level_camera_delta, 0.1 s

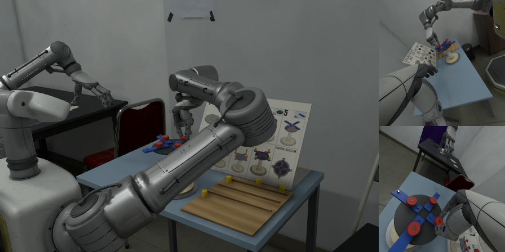R -38 425 1194, 1 100 -1, -54 2 84, 9, tips 16 33 134, 16 68 135, 7 48 68, -11 45 61. L -412 377 1430, 0 100 -1, -93 0 38, 104, tips 6 35 118, 25 -136 118, 7 -137 118, -12 -138 114. Base. Camera 611, -1 31 95, 100 5 0

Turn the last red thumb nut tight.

R499500499502555501491t501513497i502485496m500500500r500501500 L500500500500500500500t500500500m500500500r500500500 B500500500
